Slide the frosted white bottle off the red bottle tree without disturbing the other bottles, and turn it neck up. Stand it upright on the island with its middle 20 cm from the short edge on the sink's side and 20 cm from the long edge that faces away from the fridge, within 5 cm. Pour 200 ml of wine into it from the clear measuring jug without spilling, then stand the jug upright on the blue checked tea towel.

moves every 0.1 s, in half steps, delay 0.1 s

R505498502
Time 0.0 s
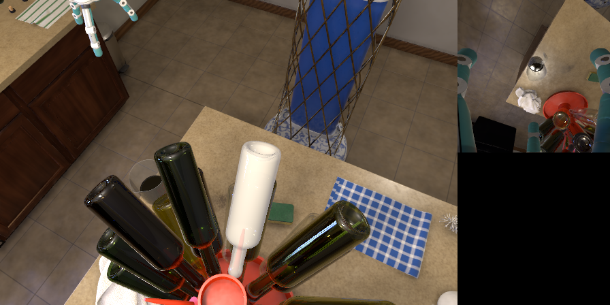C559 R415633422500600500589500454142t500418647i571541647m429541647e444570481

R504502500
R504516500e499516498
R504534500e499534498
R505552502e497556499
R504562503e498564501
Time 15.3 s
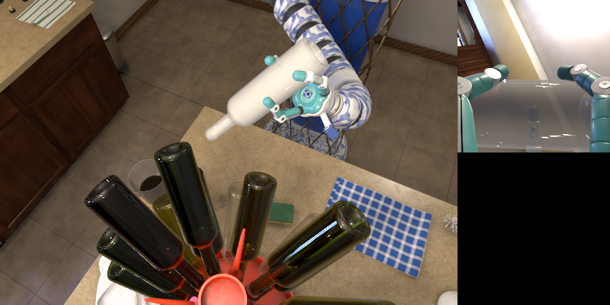C559 R519617359430432480548434557072t500457646i536521647m459524651e570686436

R479588541532532525500
R479588539532532525500
R476588538534530524500
R472586540534530524500
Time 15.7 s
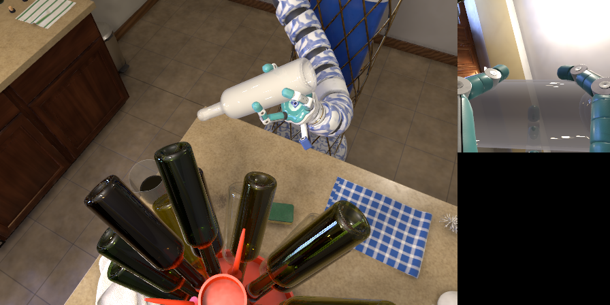C559 R516631365436426479565433535072t500457646i536521647m459524651e569700444

R471584538534528524500
R471588536536528525500
R470584534536526525500
R469584537536526525500
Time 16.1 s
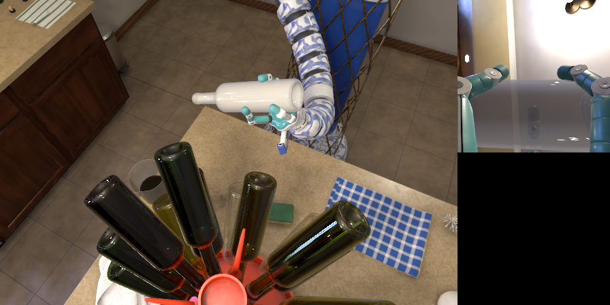C559 R512645371442422475578438511072t500457646i536521647m459524651e565713453

R469584537536526525500
R470582534539524526500
R469582532539522526500
R468580535539522526500
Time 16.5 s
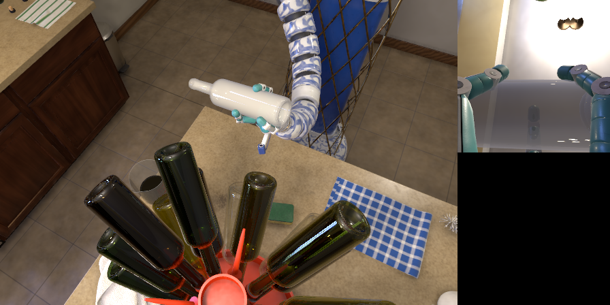C559 R507659376449421466586450488072t500457646i536521647m459524651e561724464

R468576535539520526500
R469578532541520525500
R469580532541518525500
R470574534541520525500
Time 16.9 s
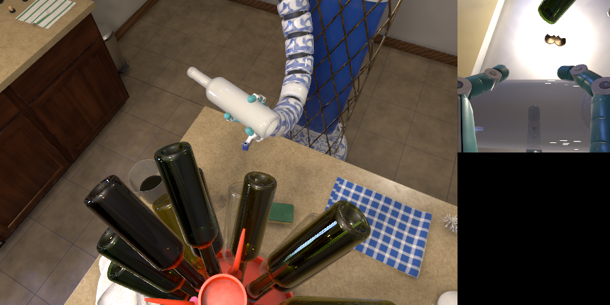C559 R502673381456423454589467469072t500457646i536521647m459524651e555734476

R470574534541518525500
R472576533541518525500
R472574533541516525500
R471572532542516524500
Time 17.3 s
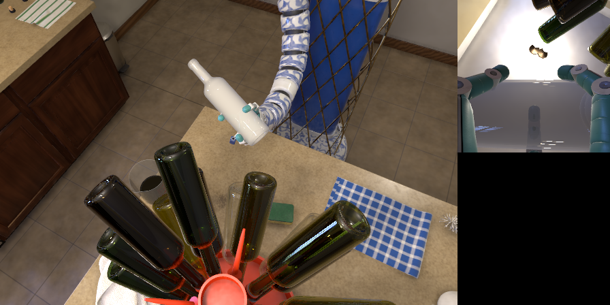C559 R497684385460428443589486456072t500457646i536521647m460524651e550740488

R472570533542516524500
R473572533542516524500
R473572531541516527500
R473572531541516527500
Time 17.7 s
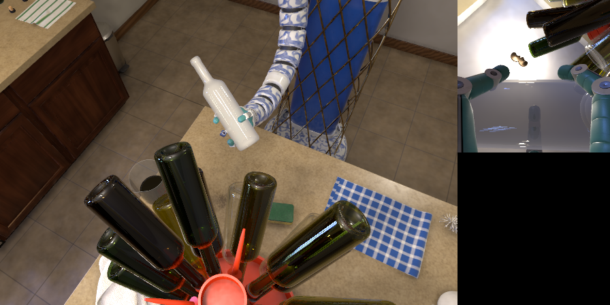C559 R491698391465439429584512447072t500458646i536521647m460525651e546745500

R473572533543514526500
R476570534542514524500
R478570533542514524500
R479572530542514524500
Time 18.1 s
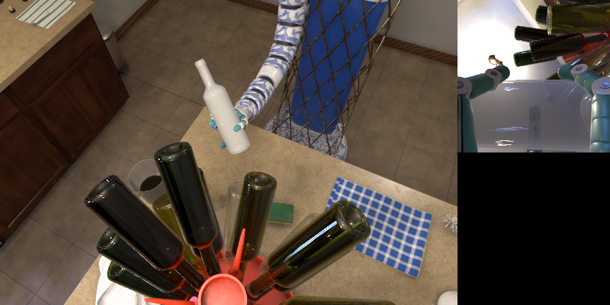C559 R487711396467451419576536447072t500458646i536521647m460525651e541747512

R480574532543514526500
R480576532543514526500
R481574534542514524500
R481576531542514524500
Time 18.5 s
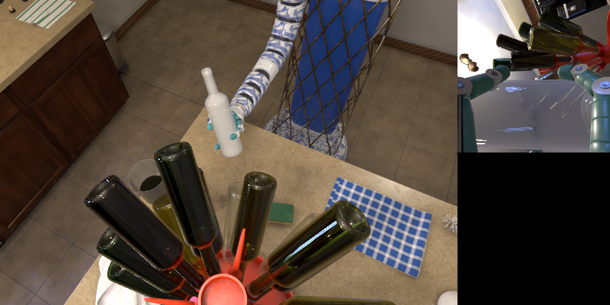C559 R483724400466467412566558452072t500458646i537521647m460526651e538748521

R485576529542514524500
R486578527542514522500
R491576524539512521500
R496568520535510517500
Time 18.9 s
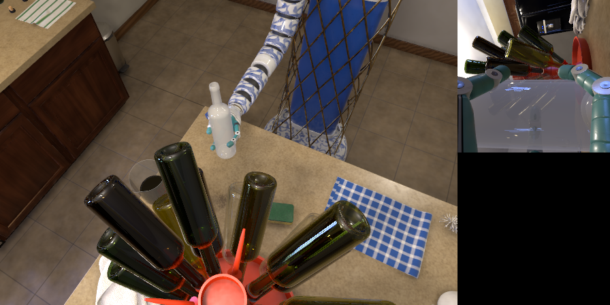C559 R480737405463483409553576464072t500459646i537522647m460526651e537749528

R501558515528508513500
R504540509520506508500
hold
R504508503
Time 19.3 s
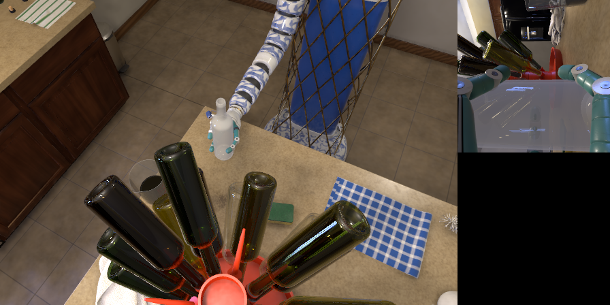C559 R479748408459494409545586475071t500459646i537522647m461526651e538749531

hold
R503498501502500499500
hold
R503496501
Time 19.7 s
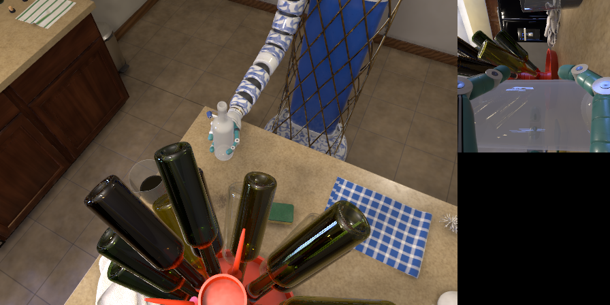C559 R479749408459496409544587476071t500459646i537522647m460526651e539749531

R503498501
R502506499498500496500
R500518496496500495500
R497526495495500494500
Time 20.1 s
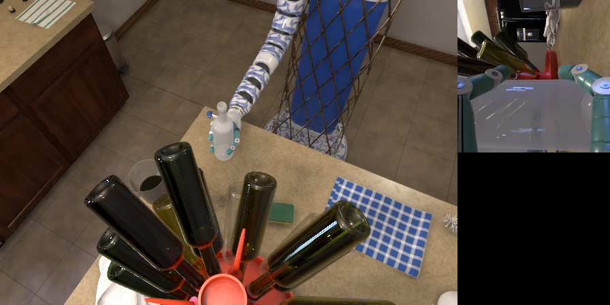C559 R479749408459497409544587477071t500459646i537522647m460526651e539749531

R497530495496500495500
R498524496496500495500
R501518497
R502516499
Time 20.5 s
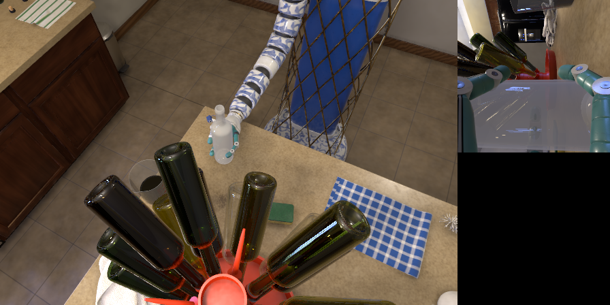C559 R478754407458495409546585474071t500459646i537522647m460526651e541751528

R503514501
hold
R503504501
hold
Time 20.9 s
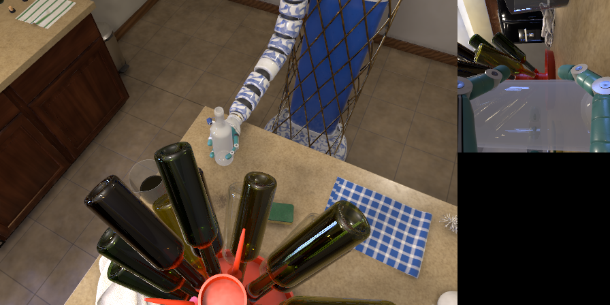C559 R478756407458494409547584473071t500458646i537521647m460525651e541751527

hold
Rt500498500i502501500m512492499
Rt500499500i500501500m501499500
R503500501t500499500i501502500m499501500
R503496501t500498500i502503500m497503500
R503492501t500492500i507506500m492505498
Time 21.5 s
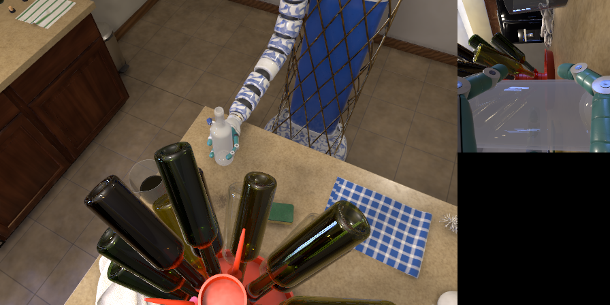C559 R478757407458495409547584473076t500456647i538520647m457526651e541751527

R503490501t500478499i520513499m482510494
R503488501t500469499i531520497m476513494
R503488501t500472500i528517499m476513497
R504488505i516509499m486507499
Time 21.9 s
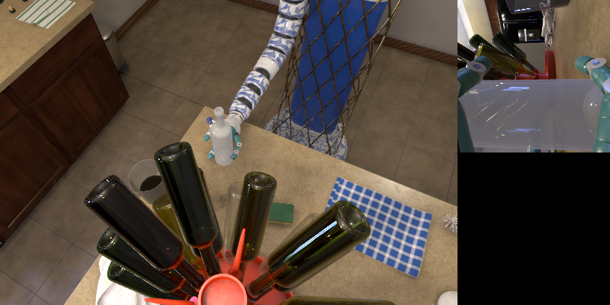C559 R478755407458495409547584474127t500429646i562536647m438537646e541751528

R508488512
R515488526t500498500i499499501m501499501
R522488541
R528488560
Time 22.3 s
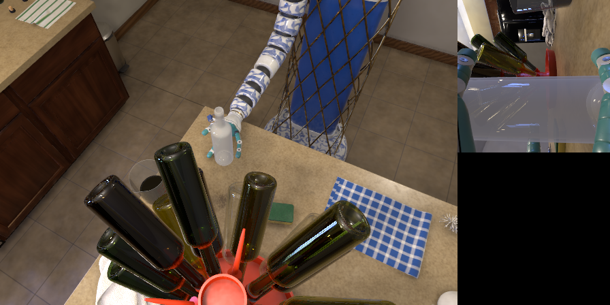C559 R479754409458495409547584474142t500418647i571541646m428542646e541750530

R533486570498498501500
R530482572494490496500
R519476568490480489500
R494468571484472481500
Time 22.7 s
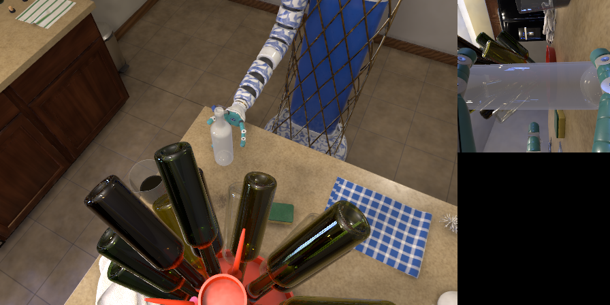C559 R484752420461495408549583475142t500418647i571541647m429541647e544750541

R466460574483470473500
R434460576483478464500
R409458570485490459500
R392456547486504456500
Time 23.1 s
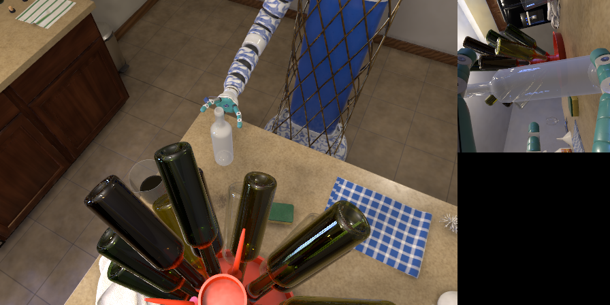C559 R478746432474492404565572476142t500418647i571541647m429541647e527745558

R381454523486514456500
R376456495488522457500
R376456472491526458500
R379456455494530459500
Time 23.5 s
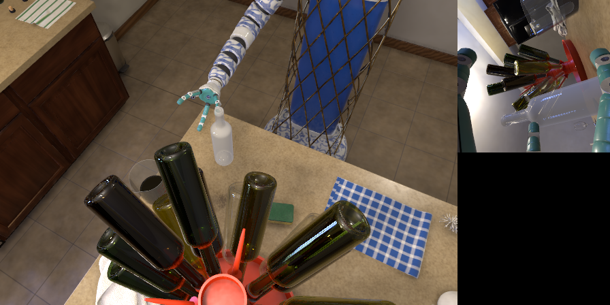C559 R459739435466493406579553468142t500418647i571541647m429541647e514739561

R384456447494532459500
R388458440496534460500
R392454436498534459500
R398454433500534458500
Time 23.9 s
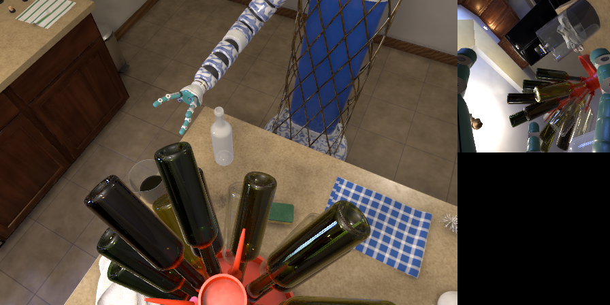C559 R440732427451499413582533453142t500418647i571541647m429541647e507736549

R402456434500532458500e466478372
R406452432500532458500e468474362
R411454434503532459500
R418452435504530458500
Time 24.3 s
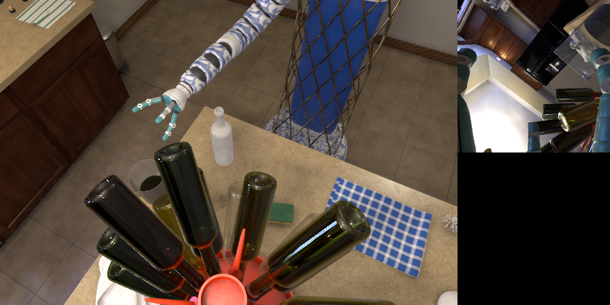C559 R423726417438512422578514440142t500418647i571541647m429541647e500733530

R426456438506530457500
R433456439506528457500
R442460439508528456500
R452462441507528455500
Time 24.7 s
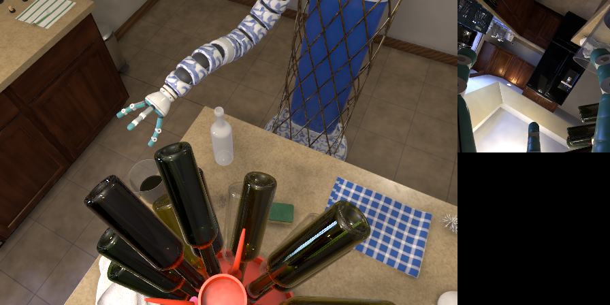C559 R410720407432528433570498428142t500418647i571541647m429541647e494726509

R460468444507528455500
R470476446509526454500
R480482443510526455500
R490492447510526455500
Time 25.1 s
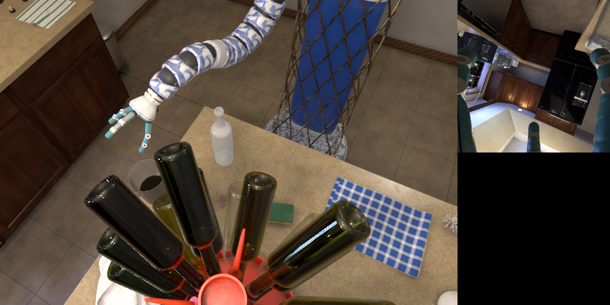C559 R403717398432548444556485419142t500418647i571541647m429541647e488715487

R500492445510524455500
R509500449510524455500
R514502451510524455500
R524508453510524455500
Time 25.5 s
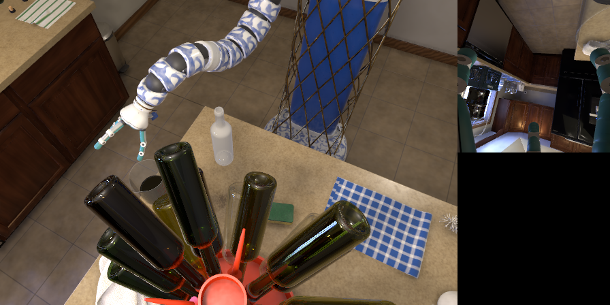C559 R402718390439566456540478411142t500418647i571541647m429541647e484702469

R528506456511524457500e483418404
R536512459513524456500e482420411
R540510463513524456500e479416419
R546516467512524455500
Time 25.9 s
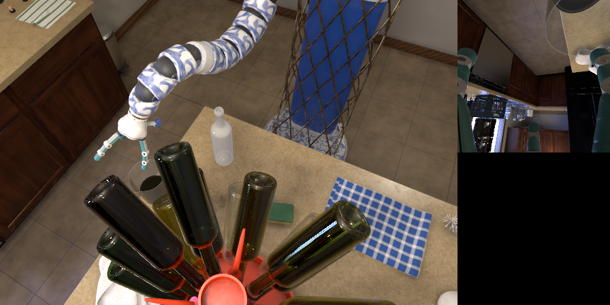C559 R407720383452581467522475406142t500418647i571541647m429541647e481689455

R550516470512524455500
R557516471512522455500
R560512472511522457500
R559514479510522460500
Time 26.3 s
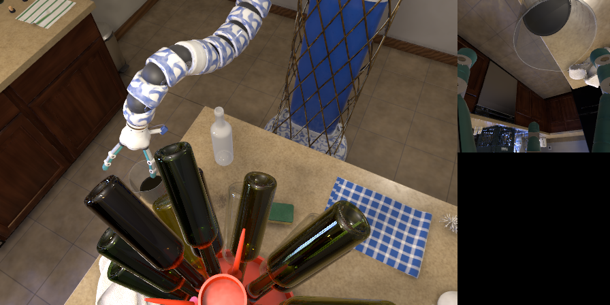C559 R415723378469593477503477403142t500418647i571541647m429541647e477677444

R555508481510520464500
R547506487509516472500
R537504494505512478500
R523500498
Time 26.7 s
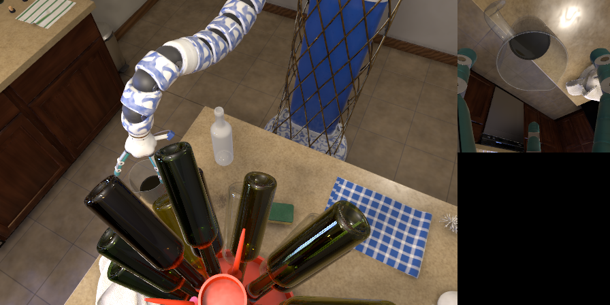C559 R423726375485598485489483402142t500418647i571541647m429541647e473668439

R515498499501502493500
hold
hold
hold
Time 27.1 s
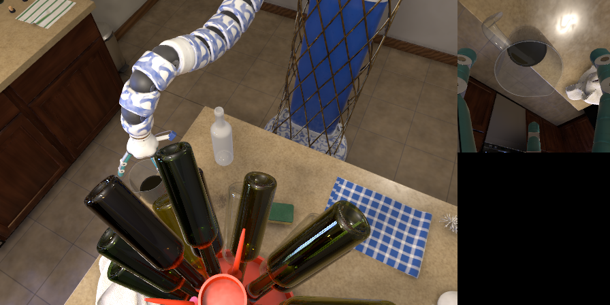C559 R425726375489598486486485402142t500418647i571541647m429541647e471665438

R503498501
hold
R504498498
hold
R504498498
hold
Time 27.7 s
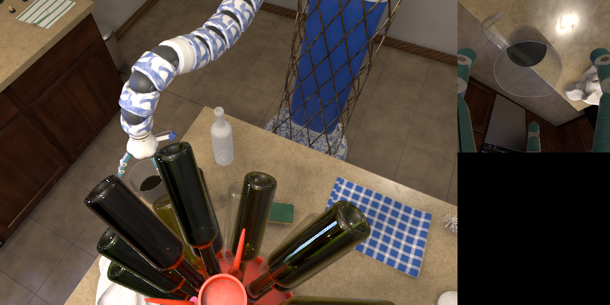C559 R426726374490598486486485402142t500418647i571541647m429541647e471665438

hold
R496510500
R488524499500498500500
R484540499
R484550499500496500500
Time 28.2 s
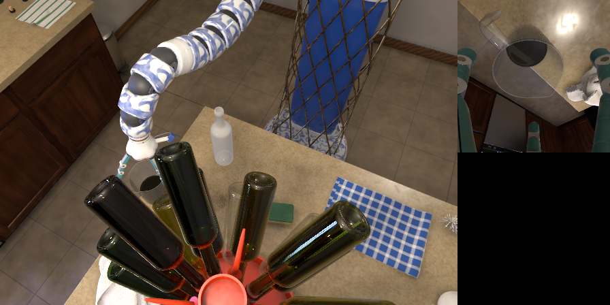C559 R424729374490599486487485402142t500418647i571541647m429541647e470665438

R491556500
R496554500
R500548500
R501538502
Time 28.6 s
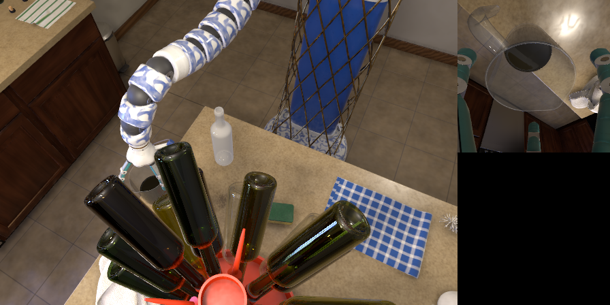C559 R422738374490599486488485402142t500418647i571541647m429541647e468666438

R501524502
R503516501
R503508501
hold
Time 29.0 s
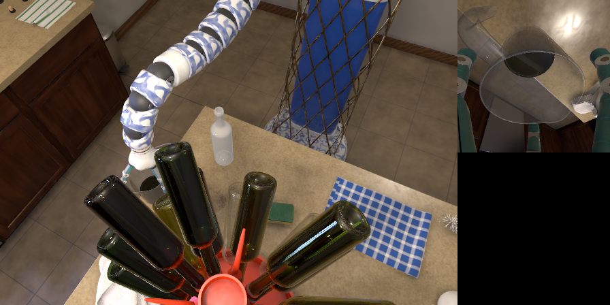C559 R422743374490599486488485402142t500418647i571541647m429541647e468668438

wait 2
Rt500506500i496498500m504497500
R503498501
Rt500505500i496498500
Rt500503500i497498500m503498500
Rt500503500i497498500m503498500
Ri497498500m503498500
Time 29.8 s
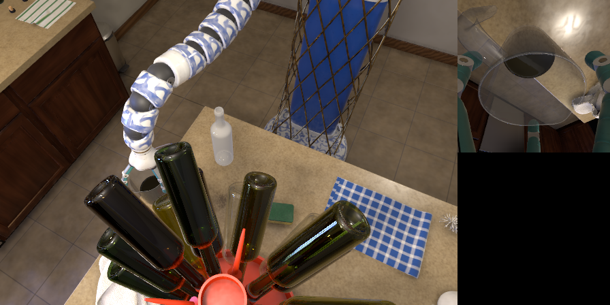C559 R422743374490599486488485402133t500426647i564537647m435537647e468669438

Rt500503500i497498500m503499500
Rt500503500i497498500m503499500
Rt500503500i497498500m503499500
Rt500503499i497499499m503498499
Ri497499499m503498499
Rt500503500i497498500m503498500
Rt500503500i496497500m499500500
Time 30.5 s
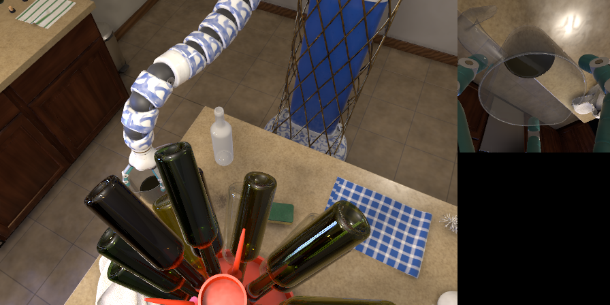C559 R422743374490599486488485402121t500431646i558534647m441534647e468669438

Rt500504500i496497500
Ri496498500
Rt500498500i499500500
Rt500511502i485491501m517491502
Rt500525500i469482497m533481499
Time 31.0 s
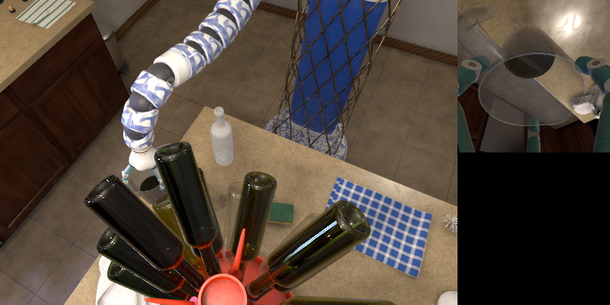C559 R422743374490599486488485402117t500433646i555532647m440534647e468669438

Rt500535497i456475490m546474493
Rm544475493
Re490490502
hold
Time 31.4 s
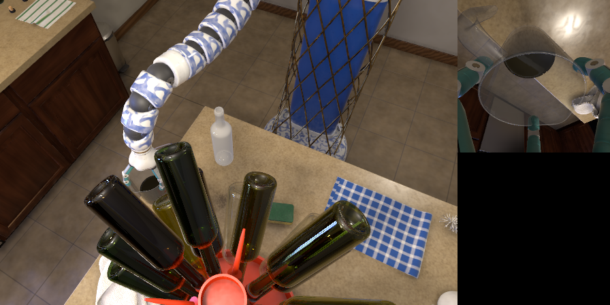C559 R422743374490599486488485402111t500436647i553531647m443532647e468668438

Rt500533497i457475490e487484506
Re487482506
R504496500e486480507
Re486480507
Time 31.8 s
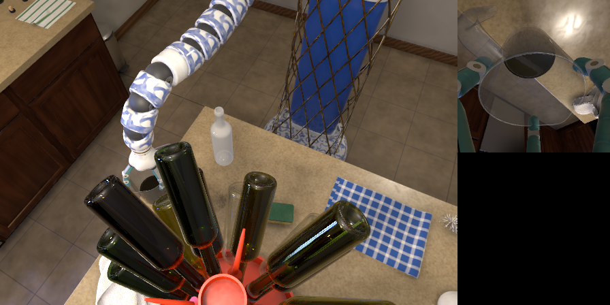C559 R422743374490599487488486402111t500437647i553531647m443532647e466666439

Re486478507
Re483472506
R503496501e482468504
Re479464503
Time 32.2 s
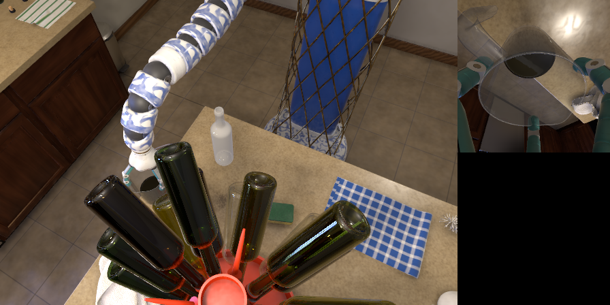C559 R422743374490599487488485402111t500437647i553531647m443532647e464663439

Re480462500
Re483462501
Re484458499
R504498505e481458493
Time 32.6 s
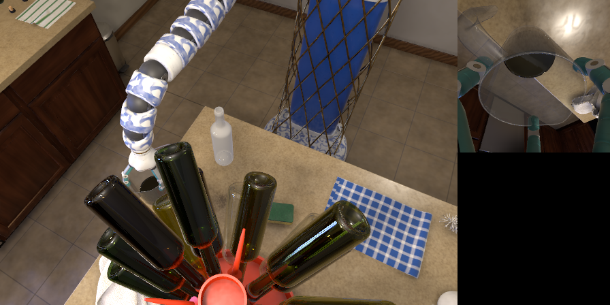C559 R422743373490599486488485402111t500437647i553531647m443532647e461657440

Re486456493
Re488456488
Re494460487
Ri458474490m544476493e495466485
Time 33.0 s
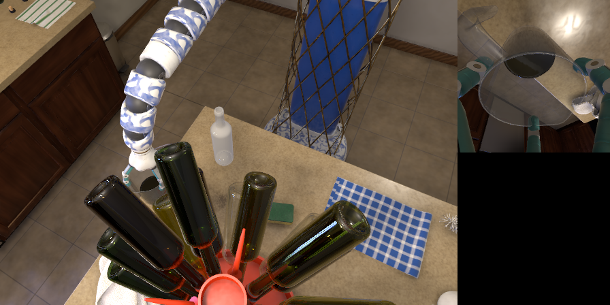C559 R422743374490599486488485402111t500437647i553531647m443533647e459650439

Re497470484
Re499474483
Re503476483
Re501478479
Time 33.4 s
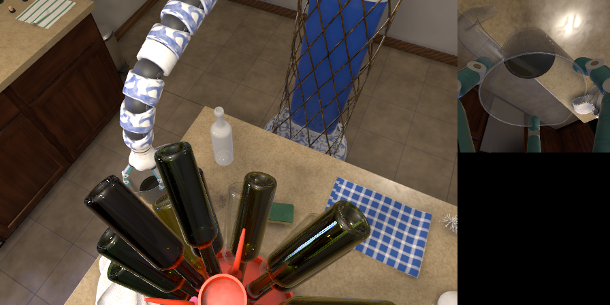C559 R422743374490599486488485402111t500437647i553531647m444533647e458644436

hold
Re508484483
hold
Re504488480
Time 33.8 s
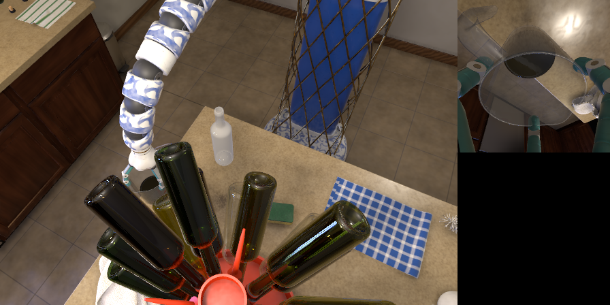C559 R422743374490599486488485402111t500437647i553531647m444533647e459640434

hold
Re509488482
hold
hold
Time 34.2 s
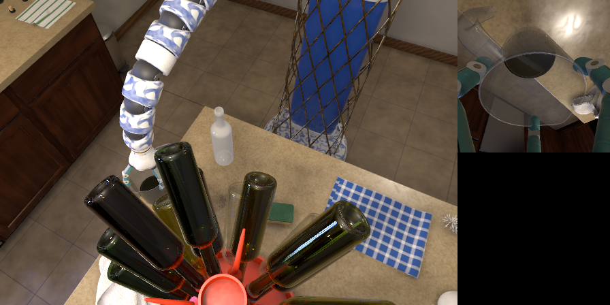C559 R422743374490599486488485402111t500437647i553531647m444533647e460637431

Re506500488
hold
hold
Re508504489
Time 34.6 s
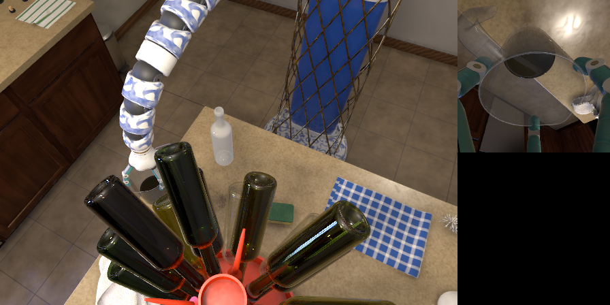C559 R422743374490599486488485402111t500437647i553530647m444533647e461635429

R503498501
hold
Re511510490
R503498501
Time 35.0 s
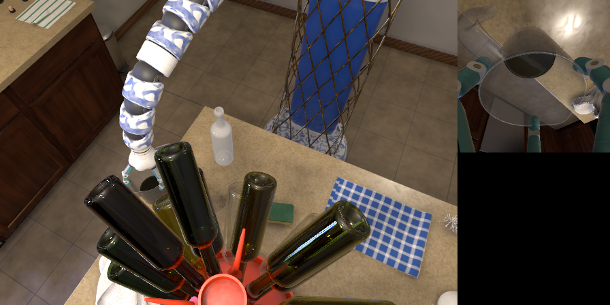C559 R422743374490599486488485402111t500437647i553531647m444533647e462635428

hold
R504496500e514510496
Re513512494
R504498500e518518496
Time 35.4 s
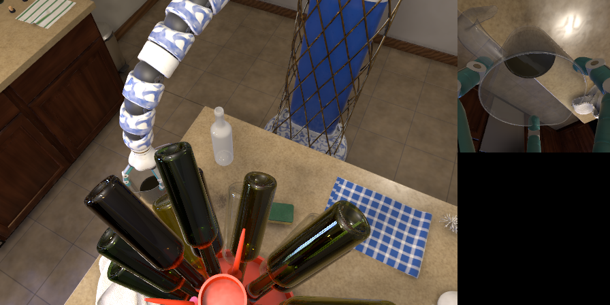C559 R422743374490599486488485402111t500437647i553530647m444533647e463636427

Re514518496
Re516520501
Re514520498
Re516524497
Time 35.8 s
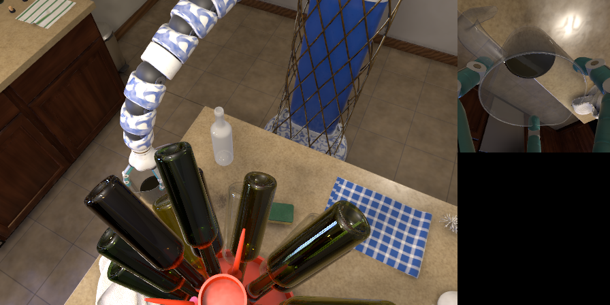C559 R422743374490599486488485402111t500437647i553531647m444533647e466637427

Re518526500
Re519530502
Re519532502
Re519536502
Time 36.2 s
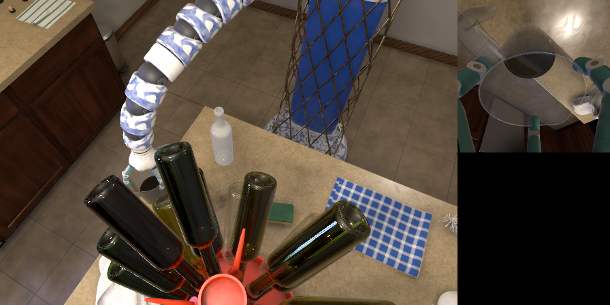C559 R422743374491599487488485402111t500437647i553530647m444533647e469640426

Re517536503
Re517542508
Re515542508
Re514546511
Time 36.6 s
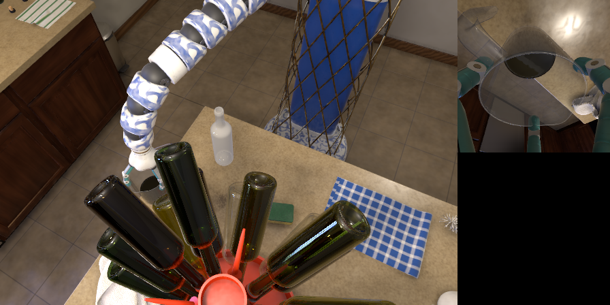C559 R422743374490599487488486402111t500437647i553530647m444533647e472645427

R502498504e509550514
Re507546514
Re504548518
Re501542515
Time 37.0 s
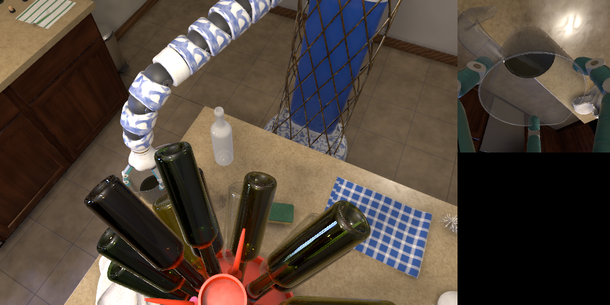C559 R422743374490599487488485402111t500437647i553530647m444533647e474652429

Re497542517
Re494538516
Re492536515
Re489532514
